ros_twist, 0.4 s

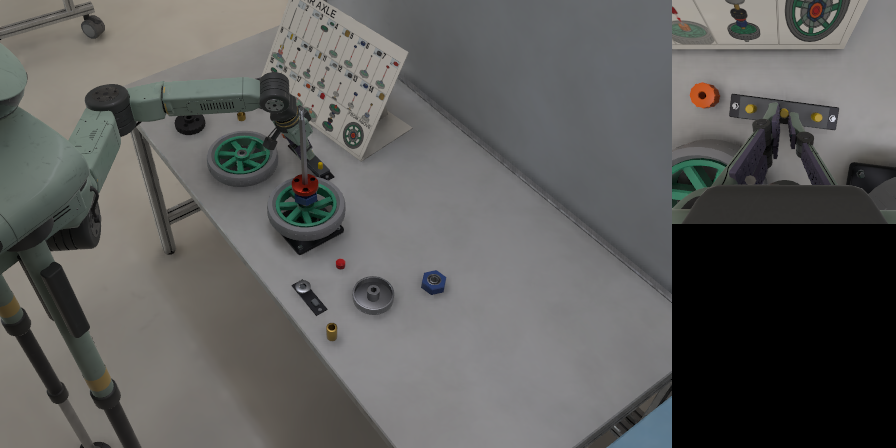R 854 -60 45, 34 -6 -94, -19 -98 0, 10. Base. Camera -209 -959 1334, 53 40 -75, 60 -80 0

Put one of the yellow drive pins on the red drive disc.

twist: {linear: {x: -0.003, y: -0.001, z: 0.033}, angular: {x: 0.00, y: 0.00, z: 0.02}}
gripper: {position: 0.000}
cmd_vel: {linear: {x: 0.000, y: 0.000}, angular: {z: 0.000}}
